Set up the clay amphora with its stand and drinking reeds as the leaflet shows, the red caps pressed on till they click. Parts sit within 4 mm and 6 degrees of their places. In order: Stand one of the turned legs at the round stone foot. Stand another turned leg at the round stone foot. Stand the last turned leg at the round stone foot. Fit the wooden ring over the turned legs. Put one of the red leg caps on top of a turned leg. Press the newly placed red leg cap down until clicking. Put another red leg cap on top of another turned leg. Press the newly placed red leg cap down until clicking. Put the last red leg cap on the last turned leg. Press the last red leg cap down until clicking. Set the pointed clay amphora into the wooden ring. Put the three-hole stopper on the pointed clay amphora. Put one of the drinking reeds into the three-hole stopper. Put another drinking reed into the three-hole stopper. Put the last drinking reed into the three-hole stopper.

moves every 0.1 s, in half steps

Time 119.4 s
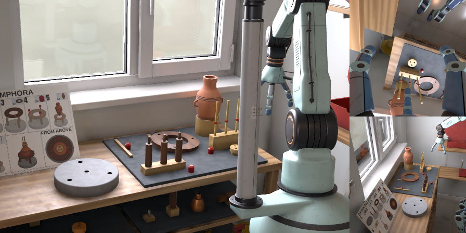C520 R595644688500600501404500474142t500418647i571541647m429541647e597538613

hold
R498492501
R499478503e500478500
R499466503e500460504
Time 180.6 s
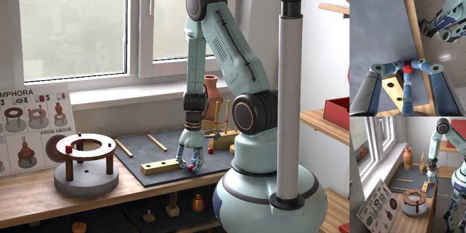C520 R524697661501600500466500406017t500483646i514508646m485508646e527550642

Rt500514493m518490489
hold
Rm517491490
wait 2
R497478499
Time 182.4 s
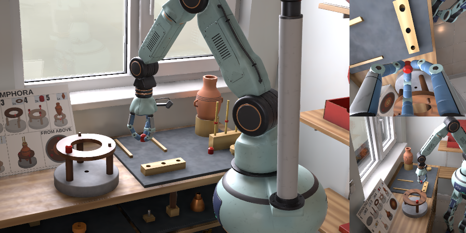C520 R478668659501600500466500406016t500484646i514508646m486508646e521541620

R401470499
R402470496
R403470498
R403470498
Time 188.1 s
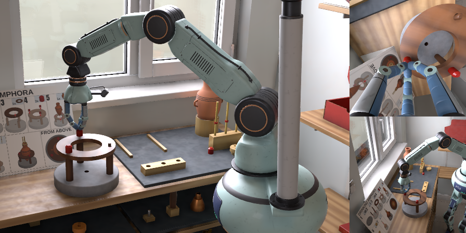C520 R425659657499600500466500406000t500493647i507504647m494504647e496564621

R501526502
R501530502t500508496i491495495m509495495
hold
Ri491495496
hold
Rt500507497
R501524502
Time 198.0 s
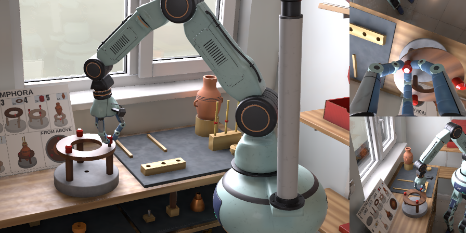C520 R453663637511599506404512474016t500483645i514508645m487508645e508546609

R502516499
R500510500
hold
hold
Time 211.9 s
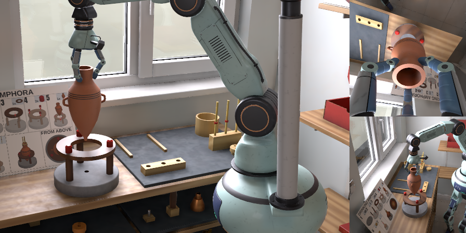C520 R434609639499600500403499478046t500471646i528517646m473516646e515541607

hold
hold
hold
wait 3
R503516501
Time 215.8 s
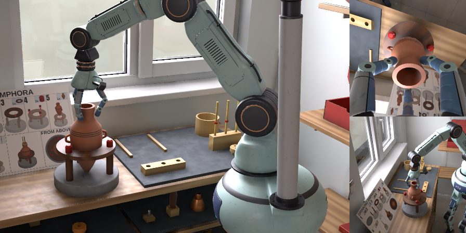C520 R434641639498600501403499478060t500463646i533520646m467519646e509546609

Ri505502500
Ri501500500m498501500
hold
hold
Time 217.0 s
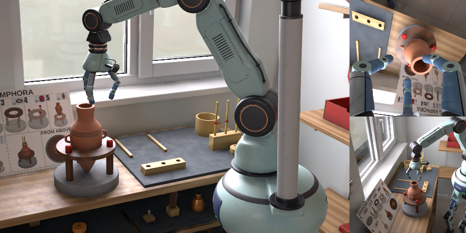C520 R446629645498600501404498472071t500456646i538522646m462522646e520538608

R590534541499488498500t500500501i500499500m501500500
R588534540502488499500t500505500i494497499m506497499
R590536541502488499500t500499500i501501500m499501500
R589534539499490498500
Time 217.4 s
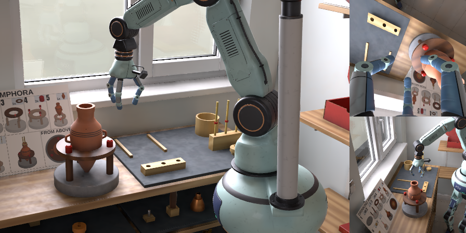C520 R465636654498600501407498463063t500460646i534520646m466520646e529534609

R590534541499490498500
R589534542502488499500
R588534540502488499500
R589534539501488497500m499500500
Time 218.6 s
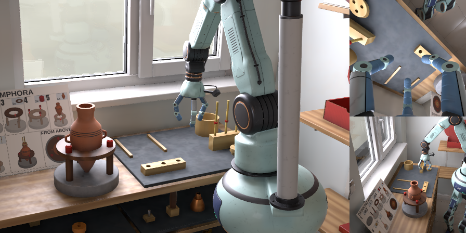C520 R525660682498600499420498441069t500457646i536521646m463521646e543534626

R588534540502488499500
R588534540501488497500
R588536540501490497500
R589536542502490499500
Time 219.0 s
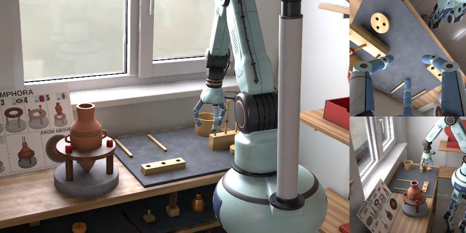C520 R544668691499600499425499434069t500457646i536521646m463521646e550538637

R589536542502488499500
R589536542502488499500
R582538539502490499500
R565552531501492497500
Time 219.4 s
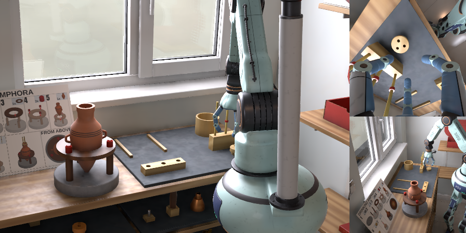C520 R564676700498600500431499427069t500457646i536521646m463521646e559545648

R546564521501494497500
R521556511
R505538504
R499518498
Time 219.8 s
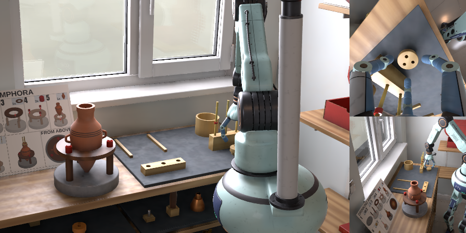C520 R570688703499600499433499425069t500457646i536521646m463521646e562553657

R499506498
R500502500
hold
hold
hold
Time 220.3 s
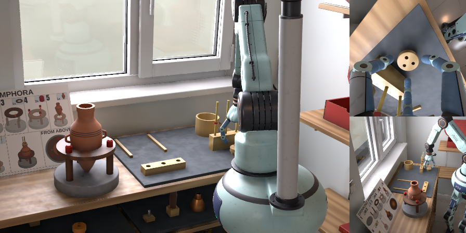C520 R570688703500600500433500426069t500457646i536521646m463521646e562553657

R502516499
R503530498
R503532501
R500526500
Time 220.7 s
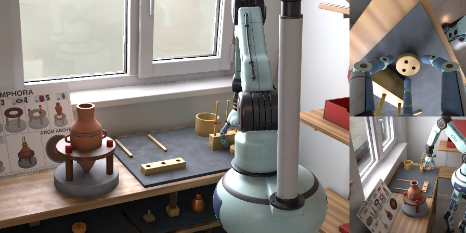C520 R571694703500600500433500426069t500457646i536521646m463521646e562556660

R499514498
hold
hold
Rt500506500i495497500m505497500
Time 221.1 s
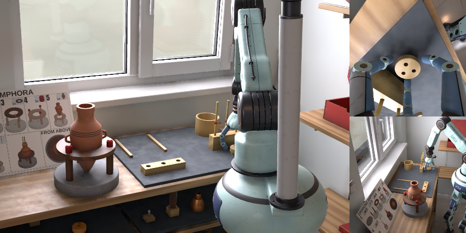C520 R571695703500600500433500426068t500458646i536521646m463521646e562557661

Rt500512500i490494500m510494500
Rt500512500i490494500m510494500
Rt500505499i493495498m507496498
Rt500511496i484490494m515491494
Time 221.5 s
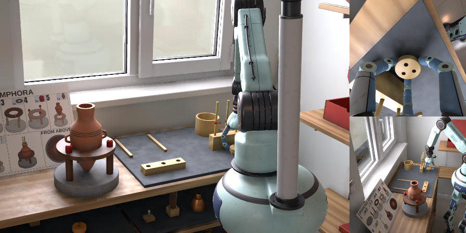C520 R571695703500600500433500426052t500466647i529517647m471516646e562557661

Rt500519492i475485488m525486488
Rt500521491i474485487m525486488
Rt500521492i474485488
Rt500520493m524486489
hold
Ri475484488
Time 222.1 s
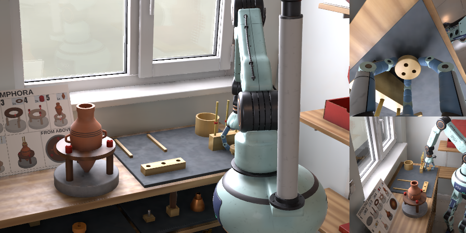C520 R571695703500600500433500426049t500468646i528517646m472516645e562557661

R500496500
R498476501
R492452498500502500500
R467438485
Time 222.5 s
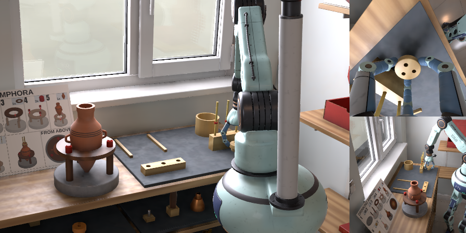C520 R570690703500600500433500426049t500468646i528517646m472516645e562554658

R441432473500502500500
R423440465499502498500
R413452461
R411456461498502501500
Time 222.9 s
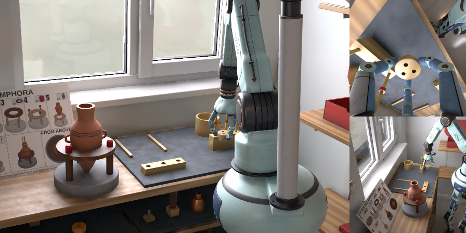C520 R554677695501600500432501427049t500468646i528517646m472516645e553544646

R412456460498504501500
R412456460498504501500
R410456459
R410456459498502501500
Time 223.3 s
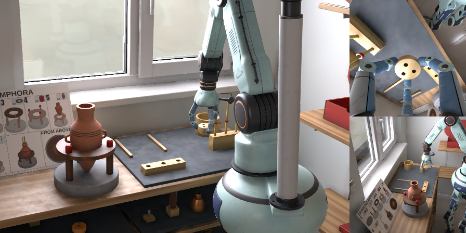C520 R534667686500600500430500428049t500468646i528517646m472516645e545537633

R411456461498504501500
R408454460499504503500
R410456459
R410456459498502501500
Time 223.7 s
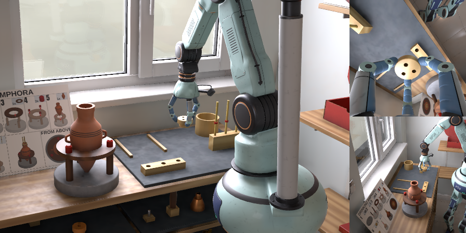C520 R515657677500600500428500430049t500468646i528517646m472516645e540533621

R409456462498504501500
R409456462
R411456461498502501500
R408456460498504501500
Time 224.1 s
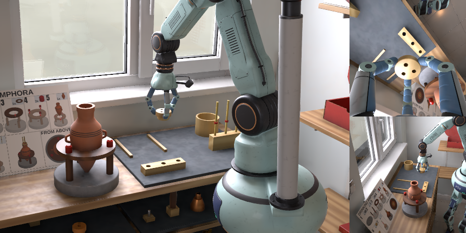C520 R495647667500600500427500432049t500468646i528517646m472516645e537532614

R408456460i475483487
R408456460499502503500
R411458461499504503500
R411458461
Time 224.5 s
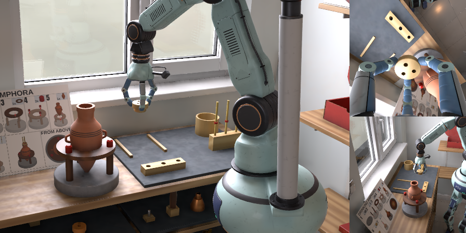C520 R477639659500600500425500434049t500467646i529516646m472516645e533532610

R411456461498502501500
R410456459500502500500
R411458461500504500500
R410456459
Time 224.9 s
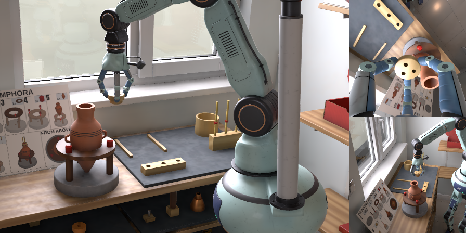C520 R455627649500600500423500436049t500467646i529516646m472516645e525535608

R411458461498502501500
R414464463498502501500
R423472465499502503500
R454498479499502503500
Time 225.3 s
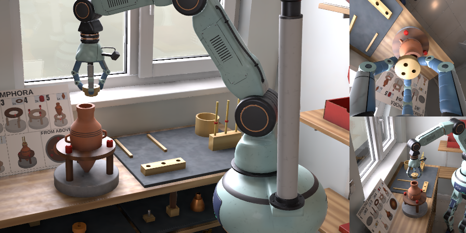C520 R436619640500600500422500437049t500467646i529516646m472516645e515541608

R483520492
R497518499
R500508500
R500502500
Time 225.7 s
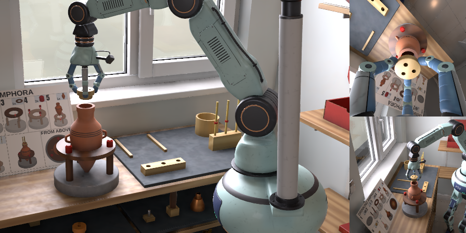C520 R434622639499600500422499437049t500467646i529516646m472516645e513543608

hold
hold
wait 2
R500512500
R498524501499502498500
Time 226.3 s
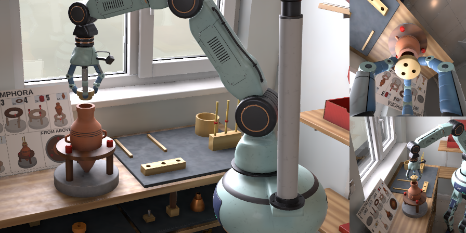C520 R434623639499600499422499437049t500467646i529516646m472516645e513543608

R497528499
R500524500
R500520500
R500520500t500520492m523486490
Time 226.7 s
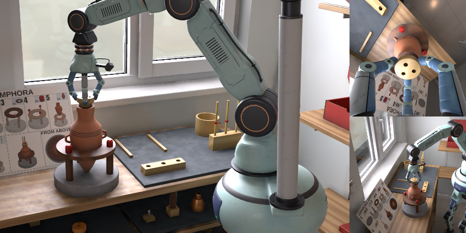C520 R434629639500600499421499438049t500467646i529516646m472516645e511544609

R500522500
R500520500
R500512500
hold
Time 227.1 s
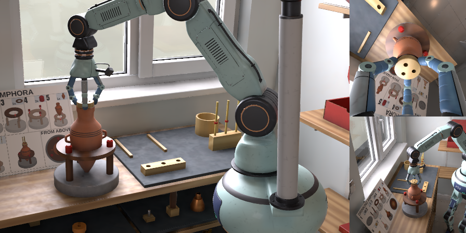C520 R434632639500600499422499438049t500467646i529516646m472516646e511545609

hold
R498500501
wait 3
Rt500519493i478485489m521487491
Rt500509498i489493497m510494497
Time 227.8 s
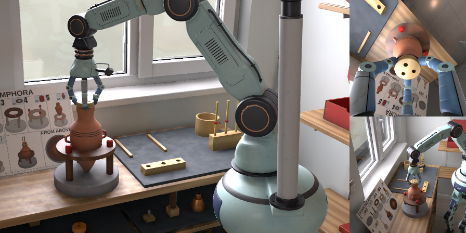C520 R434632639500600499422499438049t500467646i529516646m472515646e510545609

Rt500499500i501500500m499500500
Rt500497500i502501500m498501500
Rt500496500i503502500m496502500
Rt500493500i506504500m493504500
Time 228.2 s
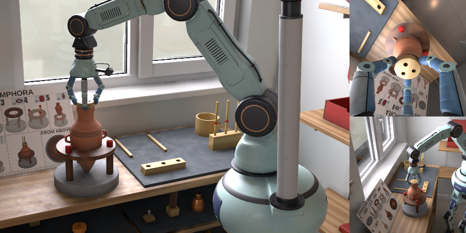C520 R434632639500600499422499438055t500464646i531518646m470517646e510545609

hold
hold
hold
Rm499501501
hold
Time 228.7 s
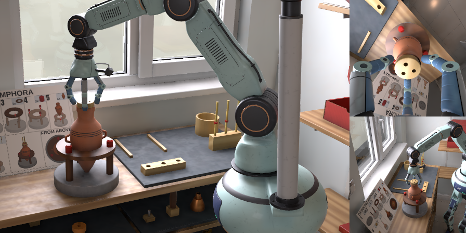C520 R433632639500600499422499438068t500458646i536521646m464521646e510545609

hold
R502478499
R507458503
R534460521
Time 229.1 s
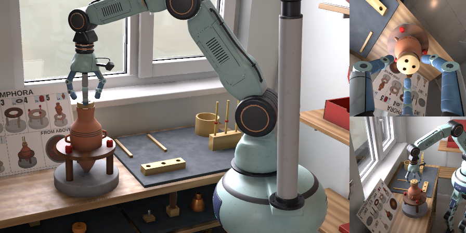C520 R435627640500600499422499438068t500458646i536521646m463521647e512544609

R564476540t500505501i495497501m506497500
R583492552500498500500t500511501i490494501m511494500
R590504555t500511500i490494500
R593510556501498497500t500513500i489494500m511494500
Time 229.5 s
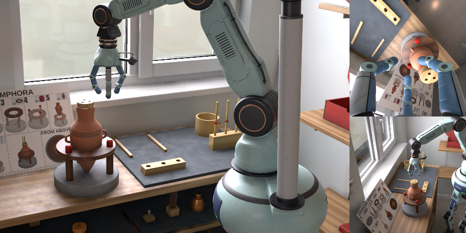C520 R453626652499600499422499437047t500469647i528516647m473516647e523537610

R591508557501498497500t500513500i489494500m511494500
R589508558t500512500i489494500m511494500
R591508557502498499500t500504499i494497498m506496498
R590508555t500513494i483490491m517490491
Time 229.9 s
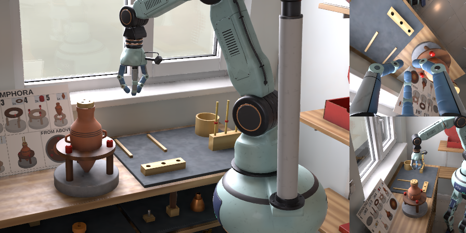C520 R473628665499600500423499436022t500481646i517510646m484509646e532533611

R591510557501498497500t500504499i495497498m505497498
R591510557t500511496i487492494m513493494
R591510557500498500500t500514493i483490489m517490489
R590508555t500499500i501501501m499500501
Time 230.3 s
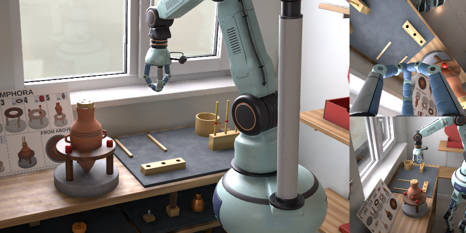C520 R494630678499600499424499435000t500492642i506502641m495502641e539531614

R588508556502498499500t500492505i509506506m491506506
R591510557t500492504
R591510557501498497500
R592510559
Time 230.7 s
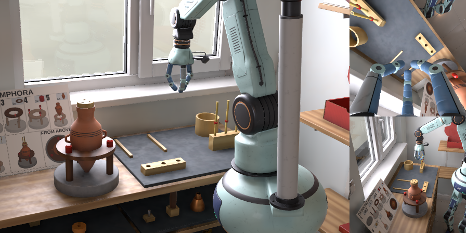C520 R514632690500600499425499434017t500483646i514508647m486508647e544531618

R590510560502498499500
R589508558
R591508557502498499500
R591510557
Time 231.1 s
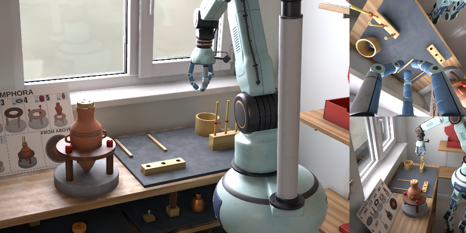C520 R534634703499600500426499433018t500483646i515508647m486508647e549533626

R587514555502498499500
R572532545
R553550533502498499500
R525550518
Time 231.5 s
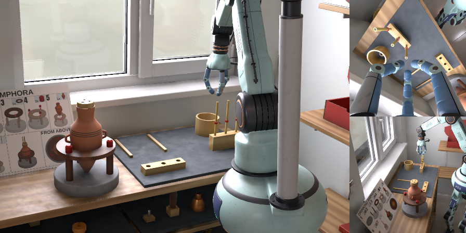C520 R549642712499600500427500431018t500483646i515508647m486508647e553537636

R506538506
R500520500
hold
R500502500
hold
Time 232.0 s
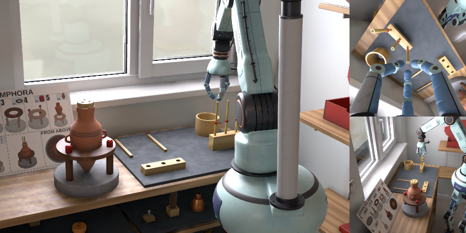C520 R549646713500600500427500431018t500483646i515508647m486508647e553539639

hold
hold
R502518499
R503534498499500498500
R502534499
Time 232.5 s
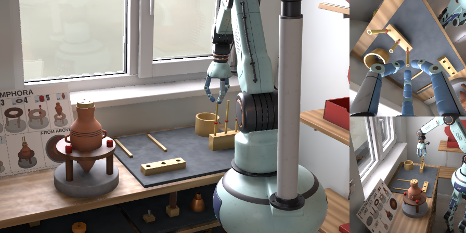C520 R549650713500600500427500431018t500483646i515508647m486508647e553540640

R500526500
hold
R500504500
hold
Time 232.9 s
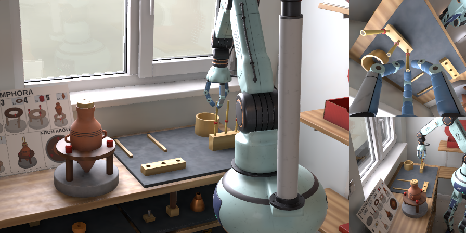C520 R549653713501600500427501431018t500483646i515508647m486508647e553541642

Rt500505500i495497500m505497500
hold
Ri495497499m505497499
Rt500505500i495497499m506497499
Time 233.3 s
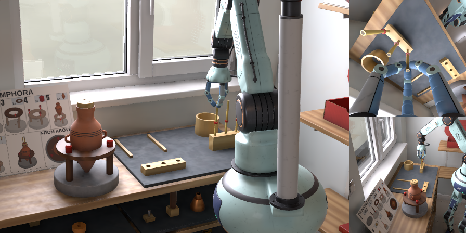C520 R549653713501600500427501431007t500488646i510506647m490506647e553541642

Ri495497500m505497500
Rt500501500i499500500m501500500
Rt500503498i495497497m504497497
Rt500506496i491495494m509495494
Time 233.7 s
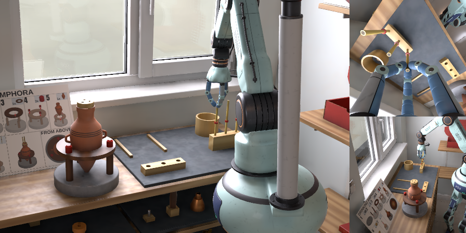C520 R549653713501600500427501431004t500489647i509505647m491505647e553541642

Rt500508495i489494492m511493492
Ri490494493m511494493
hold
Rm510495494
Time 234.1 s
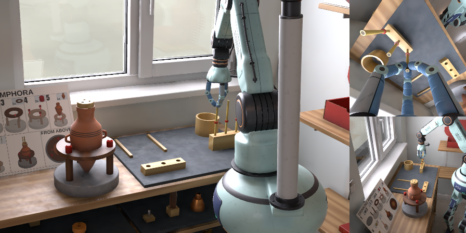C520 R549653713501600500427501431003t500490646i508504646m492504646e553541642

hold
hold
R500476500
R500448500
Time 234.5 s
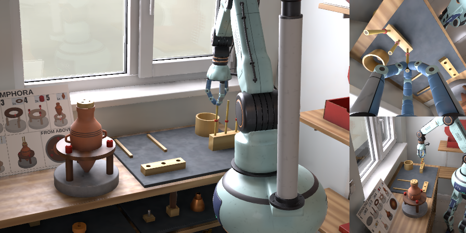C520 R549650713501600500427501431003t500490646i508504646m492505646e553540641

R500428500
R497416499
R489408493498500501500
R474406483
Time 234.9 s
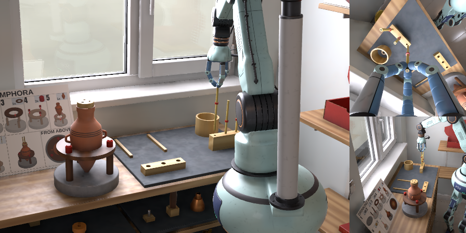C520 R547631711500600500427500431003t500490646i508504646m492505646e554535633

R450420467
R428438455
R419454448
R417462448
